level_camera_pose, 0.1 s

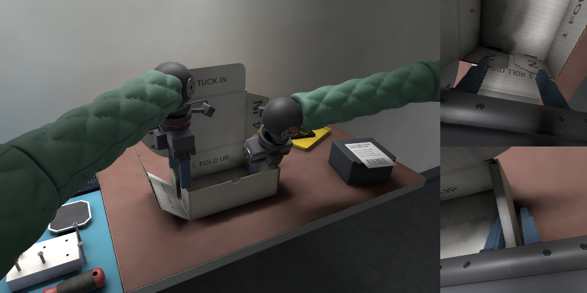R 100 474 700, -16 90 41, 91 -3 41, 23. L -95 411 588, 0 100 1, 42 1 -91, 75. Base. Camera 1317, 0 50 86, 100 0 0
R525619425484590541591497541023 L476603397500600501542501409075 B500500500

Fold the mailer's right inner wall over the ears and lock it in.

R526623426491588547591488539022 L476605397500600500542500409075
